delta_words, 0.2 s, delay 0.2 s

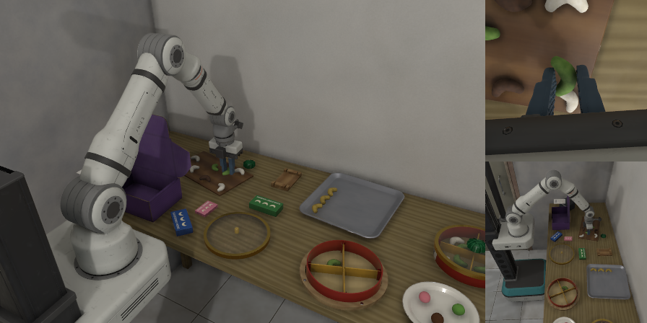R -85 777 1263, 3 100 6, 88 0 -48, 22. Base. Camera 835, -2 51 86, 100 4 0

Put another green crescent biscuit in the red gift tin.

R right 62 up 20 near 84 tipaway 9 cw 5 tipright 8 close 1 B500500500
